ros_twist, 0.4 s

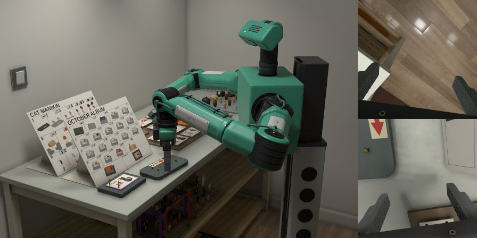R 470 -227 79, 1 1 -100, 86 -52 1, 85. L 457 406 252, 0 0 -100, 0 100 0, 110. Base. Camera 453 1839 876, -2 -95 -32, -100 2 0

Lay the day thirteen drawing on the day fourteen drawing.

right_twist: {linear: {x: -0.033, y: -0.243, z: -0.004}, angular: {x: 0.00, y: 0.00, z: 0.00}}
right_gripper: {position: 0.085}
left_twist: {linear: {x: 0.000, y: -0.001, z: 0.000}, angular: {x: 0.00, y: 0.00, z: 0.00}}
left_gripper: {position: 0.110}
cmd_vel: {linear: {x: 0.000, y: 0.000}, angular: {z: 0.000}}
